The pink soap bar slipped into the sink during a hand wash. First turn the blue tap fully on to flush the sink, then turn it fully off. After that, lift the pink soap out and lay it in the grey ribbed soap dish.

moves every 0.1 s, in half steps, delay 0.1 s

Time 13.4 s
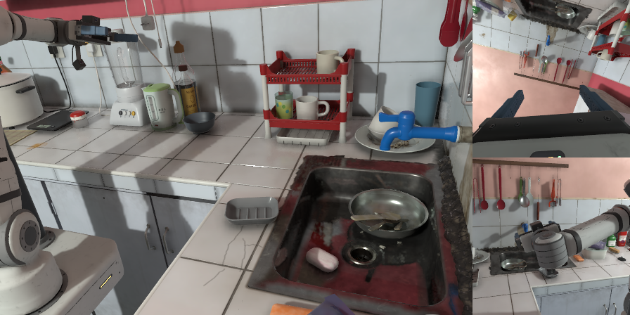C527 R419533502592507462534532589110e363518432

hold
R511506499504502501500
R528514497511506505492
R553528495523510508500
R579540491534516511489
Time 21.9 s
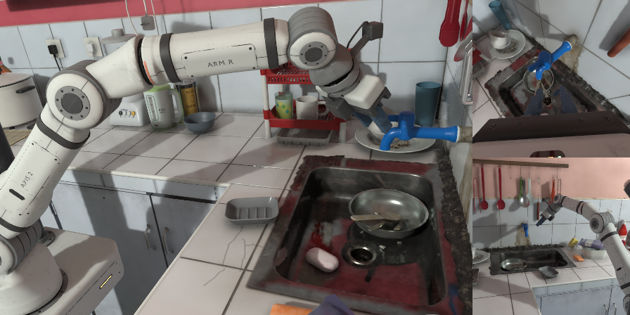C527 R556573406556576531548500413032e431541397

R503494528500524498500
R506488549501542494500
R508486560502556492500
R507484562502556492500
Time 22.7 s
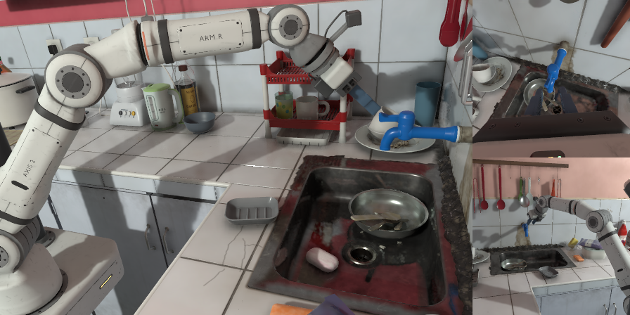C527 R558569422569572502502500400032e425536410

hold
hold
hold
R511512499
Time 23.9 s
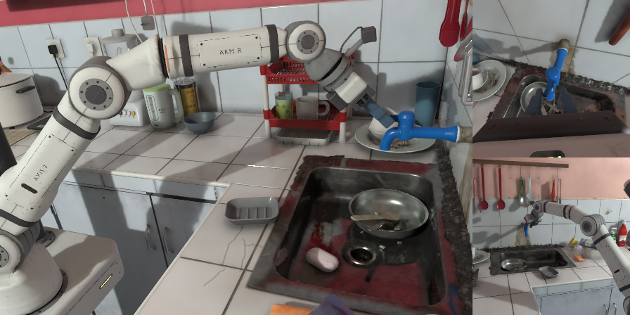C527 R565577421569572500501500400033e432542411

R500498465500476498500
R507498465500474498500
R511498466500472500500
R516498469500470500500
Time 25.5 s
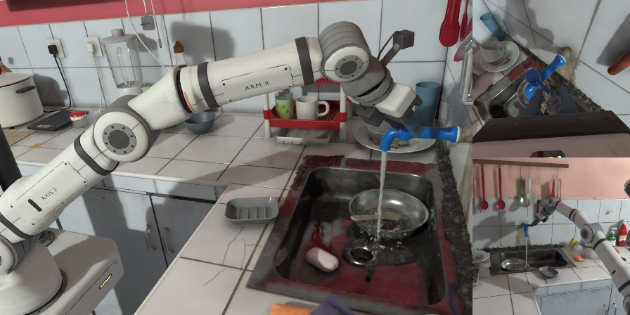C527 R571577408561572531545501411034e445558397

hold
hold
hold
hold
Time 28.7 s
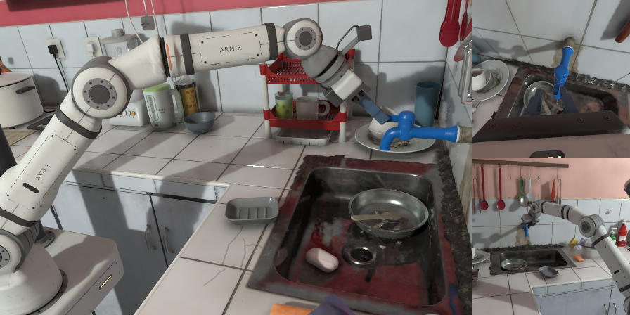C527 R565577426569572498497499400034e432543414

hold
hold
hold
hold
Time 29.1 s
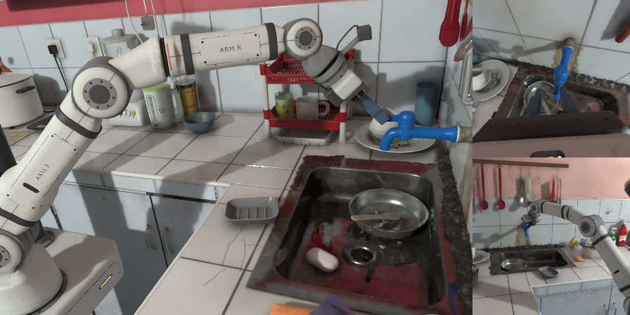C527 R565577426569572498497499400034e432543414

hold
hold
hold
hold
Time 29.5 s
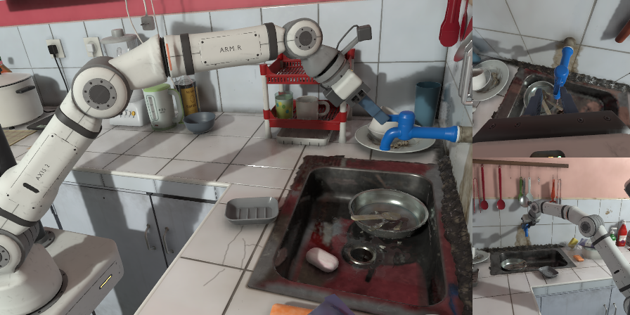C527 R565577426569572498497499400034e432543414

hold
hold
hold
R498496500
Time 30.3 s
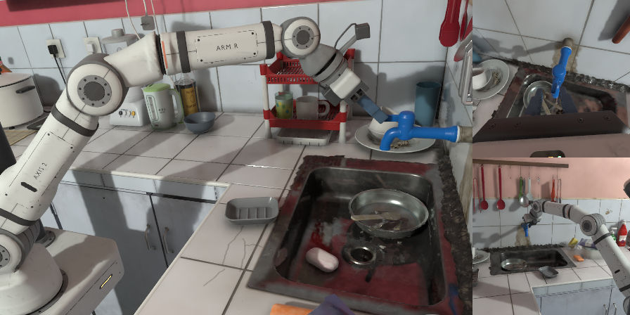C527 R561573424569572499499500400032e427538412

R423518477508528516510
R438572476511538523500
R452606476512542526506
R462624480512544526500
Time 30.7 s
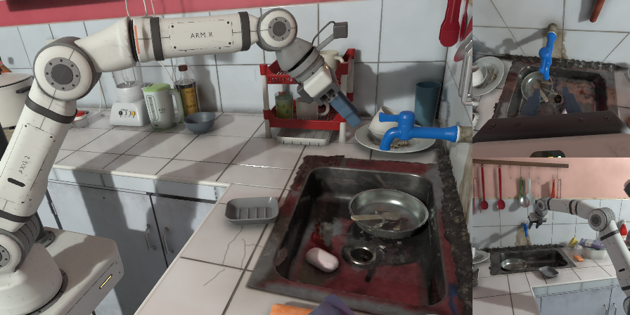C527 R549577420562578492482504402042e420533411

R462624480512544526507
R461622482512544526500
R461624482514544528506
R461622482514544528500
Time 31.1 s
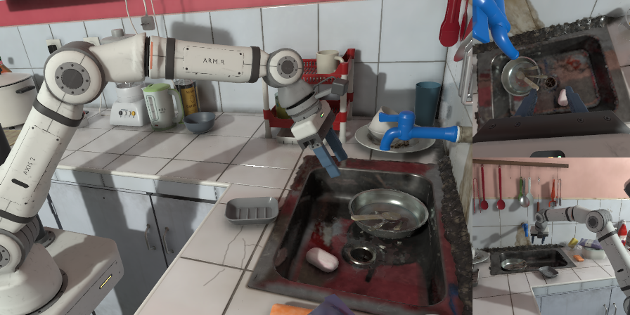C527 R541602416543589483452507412055e424536412

R463616483512544526504
R466604486511538521500
R472584489510530519500
R481554493507520512500
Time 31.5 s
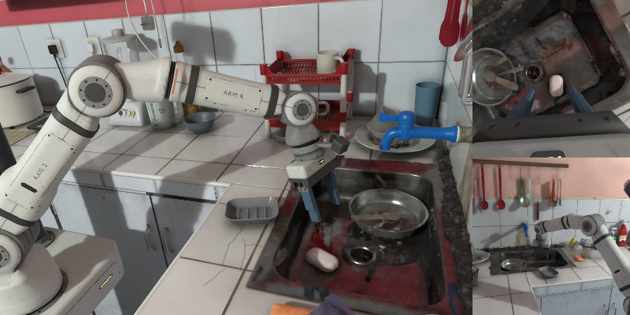C527 R533628413519597482426502433065e434544412

R490532498502512507500
hold
R498502500
R500498500502500500500
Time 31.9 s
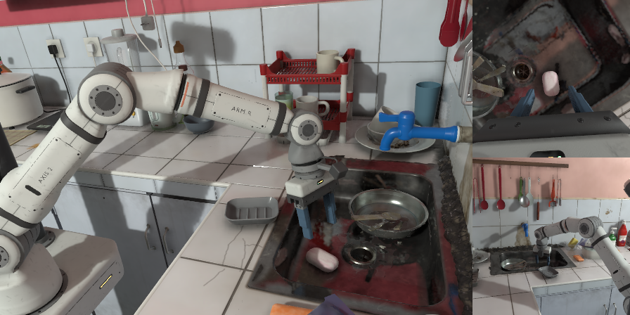C527 R531634412513598483421500439065e435546412

hold
R500500500500500500500
hold
hold
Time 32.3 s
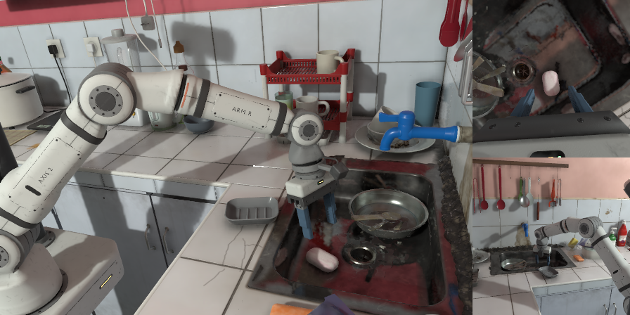C527 R531634412513598484421500439065e435546412

R502514500501498502500
R502532500503494503500
R504556499505492503500
R504568499505490503500
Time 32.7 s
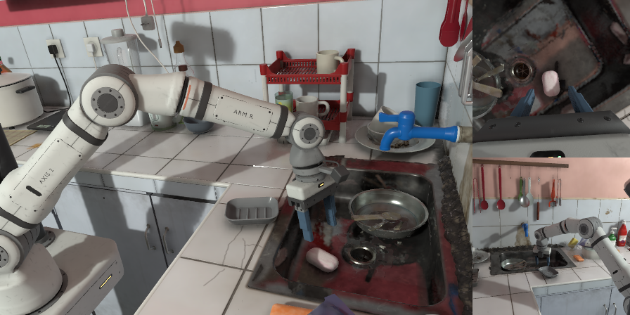C527 R531637412512598485422500438065e437547411

R506570499505492503500
R505564497
R503546495
R503534497
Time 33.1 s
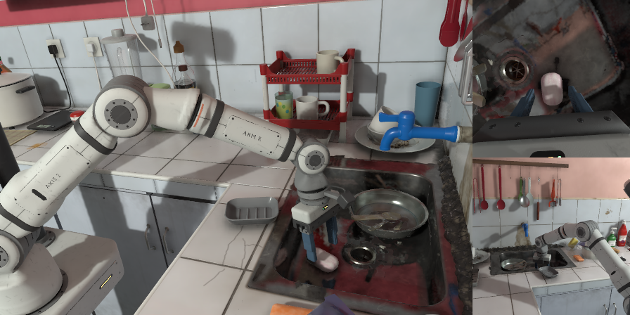C527 R532650412510599488425500434065e441553411

R500520498
R500512498
hold
hold
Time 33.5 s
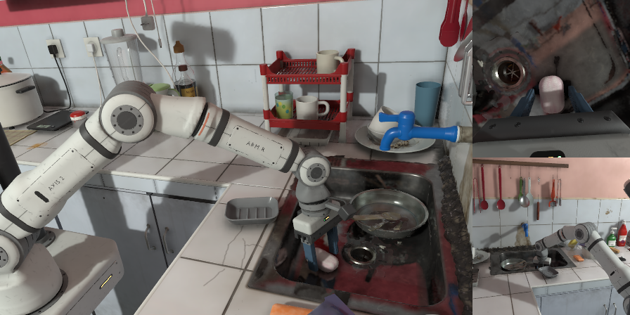C527 R532656411510599488425500434065e443555411

R500500500500500500460
R500500500500500500460
R500500500500500500460
R500498500500500500460
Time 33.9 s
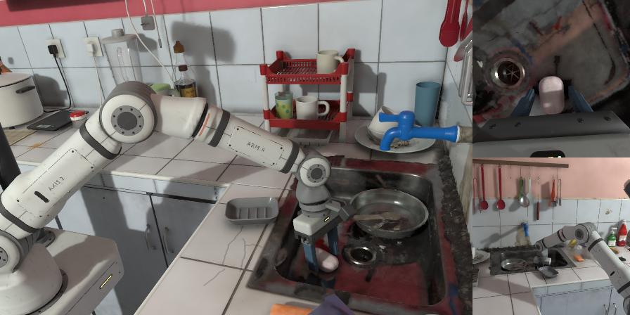C527 R532656411511599488425500434063e443555410

R500498500500500500460
R500498500500500500460
R500498500500500500490
R500498500500500500490
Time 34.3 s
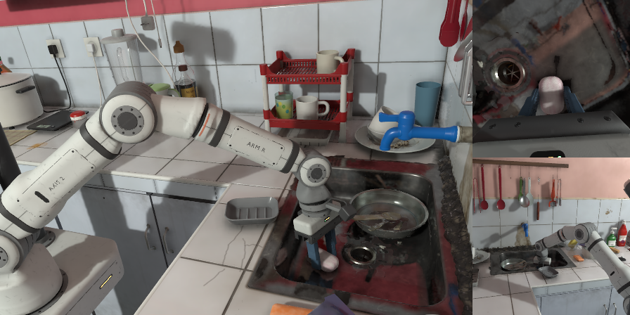C527 R532656411510599488425500434046e443555410

R500500500500500500490
hold
hold
hold
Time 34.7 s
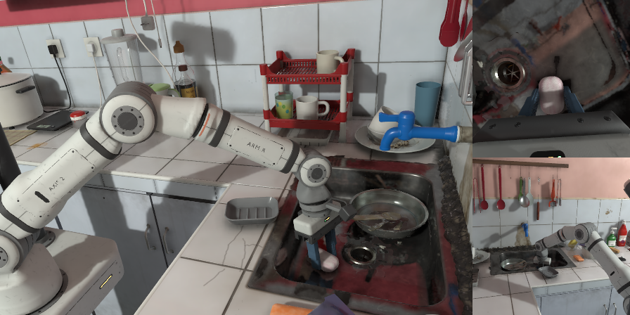C527 R533656411510599488425500434046e443555411

hold
hold
hold
R497480503
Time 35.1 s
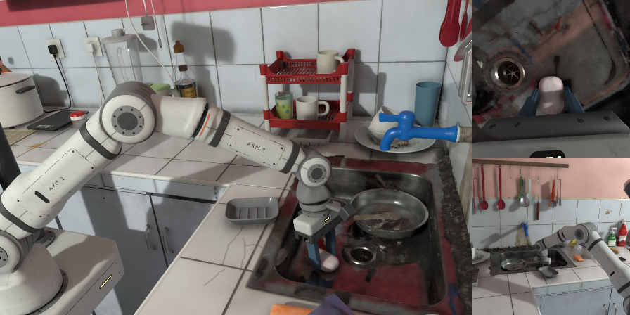C527 R533656411510599488425500434046e443555411

R495458505
R490426508500496500500
R485406511500492500500
R481388512500486500500
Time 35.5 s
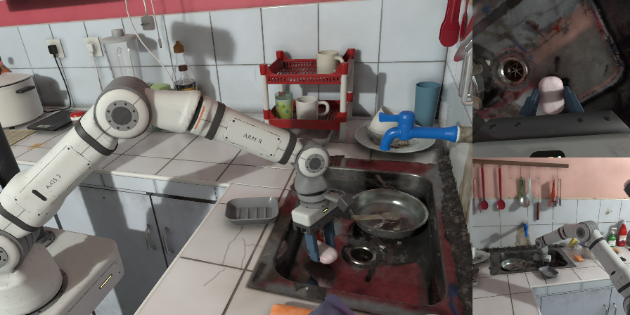C527 R532648412511599489426500433046e441552411

R476380513500480500500
R474378512500476502500
R469380515500472502500
R447404522500460500500
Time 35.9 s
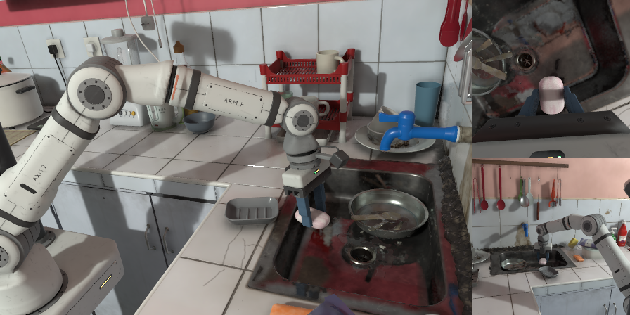C527 R526622414512599490437500423046e428539411

R420432532500448500500
R397466541500440500500
R392490543500438502500
R402504540500444502500
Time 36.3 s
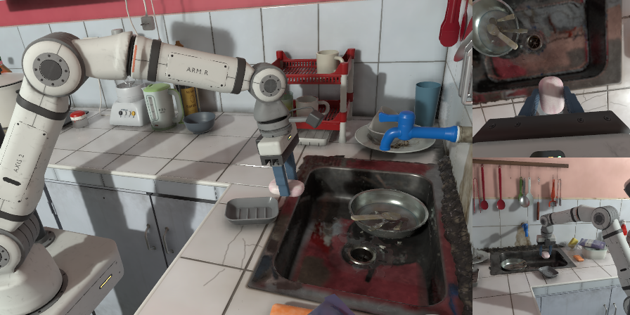C527 R513610420515599494464500407046e414529411

R418504533500454502500
R445502523501470502500
R468500513502482500500
R488500505
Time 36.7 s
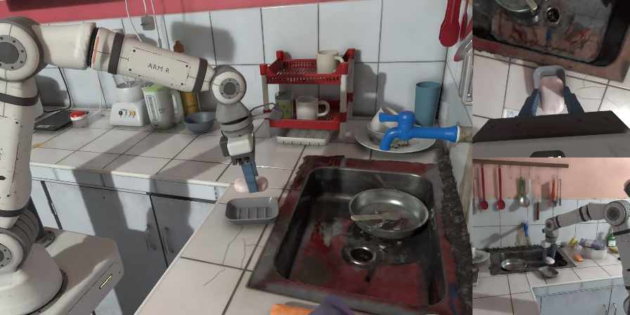C527 R495610427516599499497500400046e399521410

R498500501500498500500
R500500500
hold
R500502500
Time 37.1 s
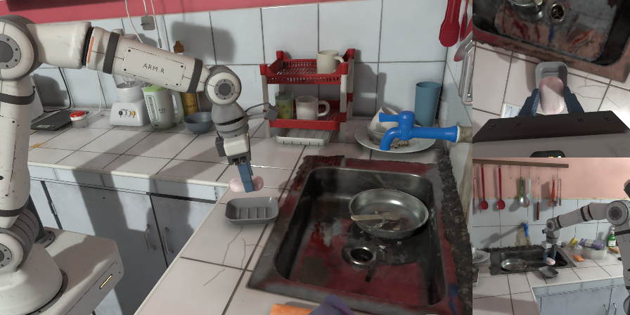C527 R494611428516599500499500400046e399521410

R504518501500504500500
R506538499500508500500
R508556500500510500500
R509566498500510500500
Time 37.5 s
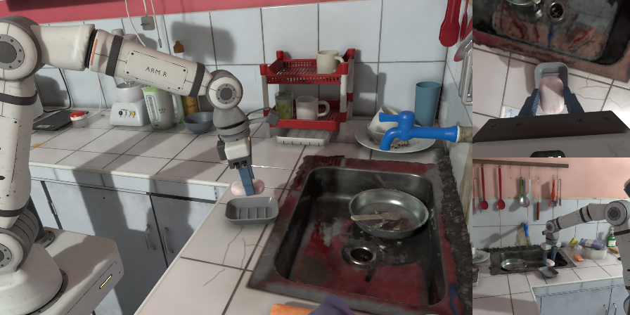C527 R495614428515599500497500400046e400522411

R506558499
R502546500
R500526500
R500514500
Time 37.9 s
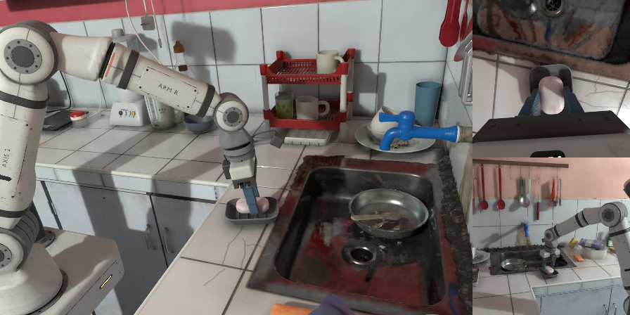C527 R496626428515599499492500400046e406524412

R500504500
hold
hold
R500500500
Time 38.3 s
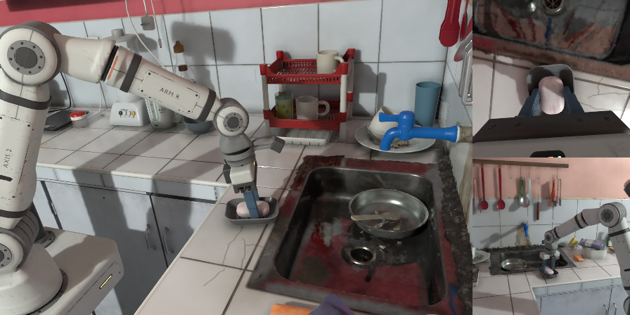C527 R496628428515599499492500400046e407525412

R500500500500500500510
R500500500500500500507
hold
hold
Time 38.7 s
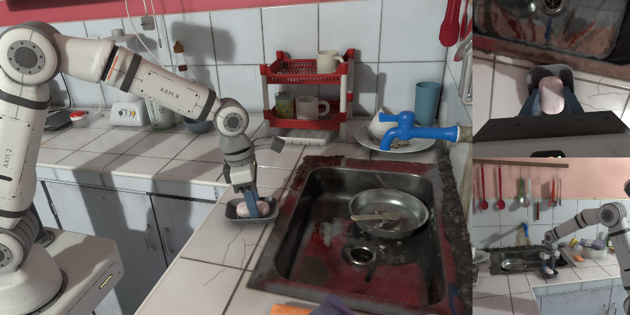C527 R496628428516599499492500400046e407525412

R500498500
R500484500
R498466500
R498446500
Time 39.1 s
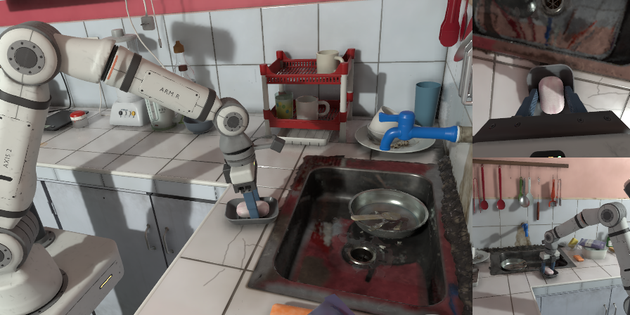C527 R496627428515599499492500400053e406525412

R496432499500500500540
R494416501500500500540
R489406501500500500540
R487402501500500500540
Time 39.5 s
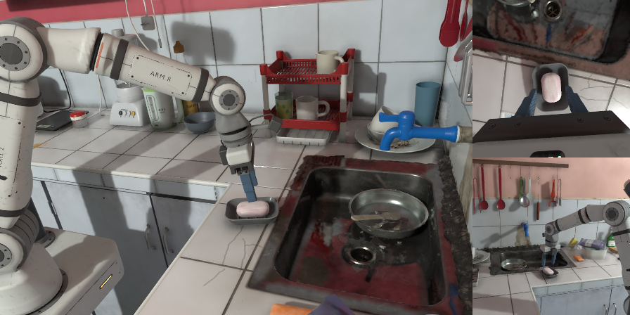C527 R495614427516599499492500400059e401522411

R487404501500500500540
R489416501500500500533
R492432500
R494458501
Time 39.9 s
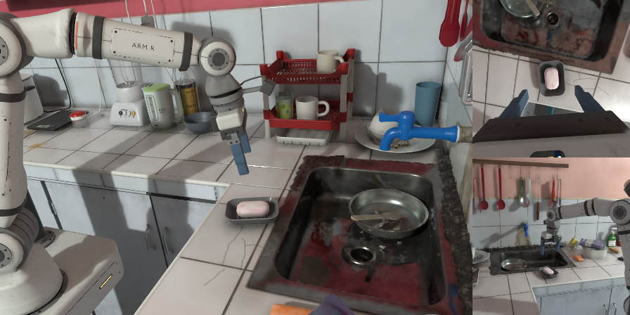C527 R493594428516599499492500400095e394519409

R496476499
R498488500
hold
R500500500
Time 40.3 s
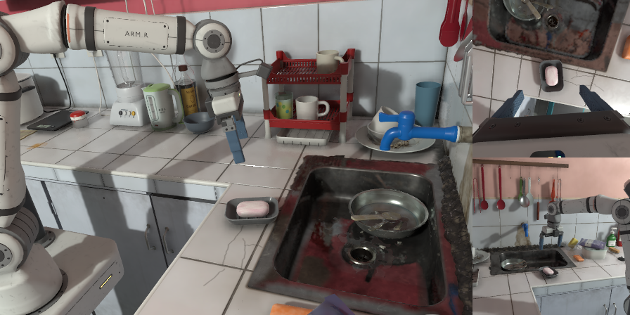C527 R492588428516599499492500400110e392519409

hold
hold
hold
hold
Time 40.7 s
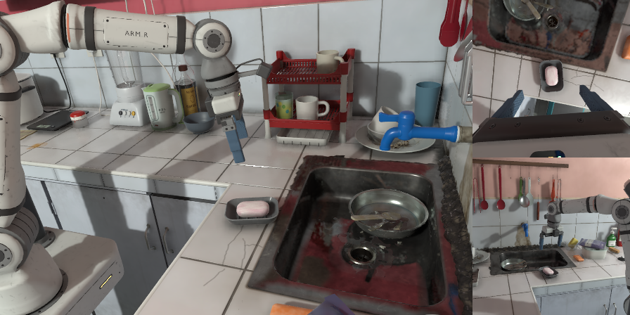C527 R492588428516599499492500400110e392519409

hold
hold
hold
hold
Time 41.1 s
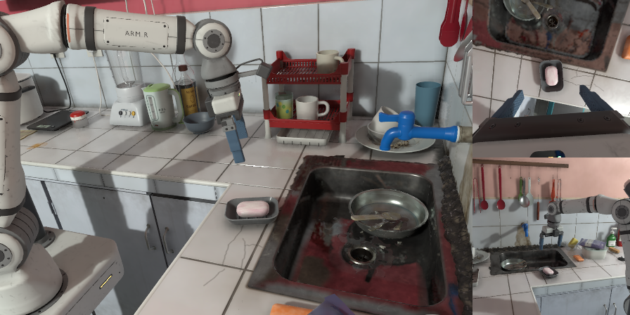C527 R492588428516599499492500400110e392519409

hold
hold
hold
hold
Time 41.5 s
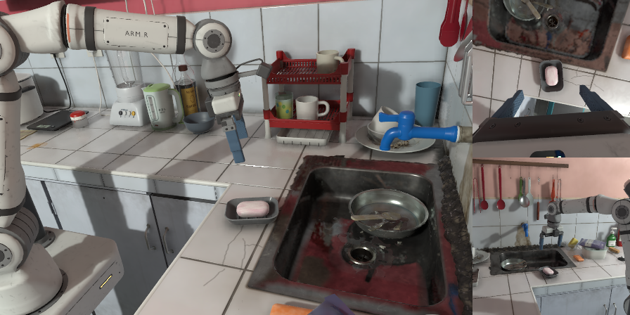C527 R492588428516599499492500400110e392519409

hold
hold
hold
hold
